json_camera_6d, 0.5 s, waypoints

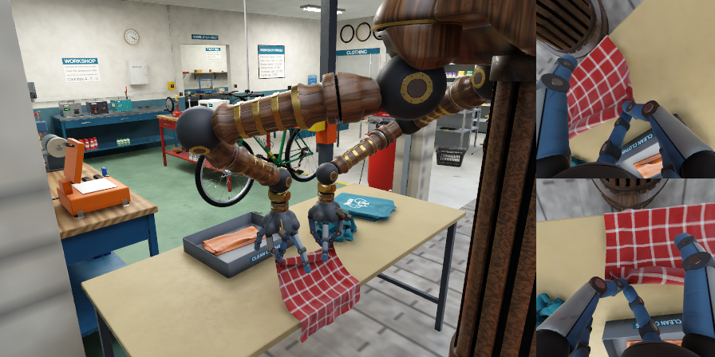R 223 253 1409, 2 96 29, -99 -3 15, 0, tips 0 -9 178, 116 0 177, -2 9 179, -116 0 177. L 44 274 1251, 3 95 30, -68 24 -69, 0, tips 0 5 178, 116 0 177, -11 -4 181, -115 0 177. Base. Camera 789, -3 -96 -29
{"right": {"position": [0.223, 0.253, 1.409], "rotation": [-0.153, 0.288, -0.945, -0.988, -0.025, 0.152], "gripper": 0.000, "thumb": [0.000, -0.009, 0.178], "index": [0.116, 0.000, 0.177], "middle": [-0.002, 0.009, 0.179], "ring": [-0.116, 0.000, 0.177]}, "left": {"position": [0.044, 0.274, 1.251], "rotation": [0.730, 0.185, -0.657, -0.682, 0.236, -0.692], "gripper": 0.000, "thumb": [0.000, 0.005, 0.178], "index": [0.116, 0.000, 0.177], "middle": [-0.011, -0.004, 0.181], "ring": [-0.115, 0.000, 0.177]}, "base": [0.000, 0.000, 0.000]}

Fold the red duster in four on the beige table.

{"right": {"position": [0.208, 0.273, 1.433], "rotation": [-0.154, 0.289, -0.945, -0.988, -0.029, 0.152], "gripper": 0.000, "thumb": [0.000, 0.019, 0.157], "index": [0.116, 0.000, 0.177], "middle": [0.000, -0.032, 0.144], "ring": [-0.116, 0.000, 0.177]}, "left": {"position": [0.029, 0.295, 1.275], "rotation": [0.730, 0.189, -0.657, -0.683, 0.236, -0.691], "gripper": 0.000, "thumb": [0.000, -0.023, 0.156], "index": [0.116, 0.000, 0.177], "middle": [0.000, 0.042, 0.143], "ring": [-0.115, 0.000, 0.177]}, "base": [0.000, 0.000, 0.000]}
